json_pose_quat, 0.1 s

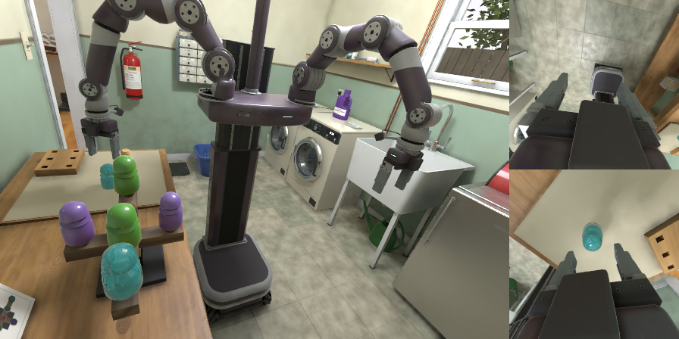R 4 -560 947, 0 0 -100, -46 -89 0, 72. L 514 250 1039, 0 0 -100, 0 -100 0, 94. Base. Camera 896 -429 1351, -79 42 -45, 40 91 15
{"right": {"position": [0.004, -0.560, 0.947], "rotation": [0.002, -0.971, 0.238, -0.002], "gripper": 0.072}, "left": {"position": [0.514, 0.250, 1.039], "rotation": [0.001, -1.000, 0.000, 0.001], "gripper": 0.094}, "base": [0.000, 0.000, 0.000]}

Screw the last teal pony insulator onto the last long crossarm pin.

{"right": {"position": [0.005, -0.558, 0.953], "rotation": [0.002, -0.992, 0.126, -0.001]}}
